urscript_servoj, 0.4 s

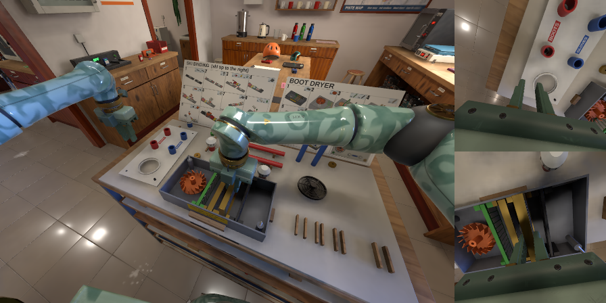R joints 102 6 -97 98 -119 100 -106, 407 43 106, 2 -1 -100, -22 -98 0, 15. L joints 97 61 -86 76 126 -114 52, 533 454 135, 0 0 -100, -1 -100 0, 22. Torso joints 313. Base. Camera 157 14 493, 71 12 -70, 17 -98 0
servoj([1.7812, 0.0969, -1.6998, 1.7099, -2.0739, 1.7398, -1.8515]) # right
rq_move(219) # right
servoj([1.6901, 1.0642, -1.5019, 1.3315, 2.1979, -1.9810, 0.9076]) # left
rq_move(203) # left
set_torso([0.313])
set_base([0.000, 0.000, 0.0000])

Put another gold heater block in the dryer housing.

servoj([1.7605, 0.0996, -1.7064, 1.6924, -2.0673, 1.7248, -1.8651]) # right
rq_move(255) # right
set_base([0.000, 0.000, -0.0002])
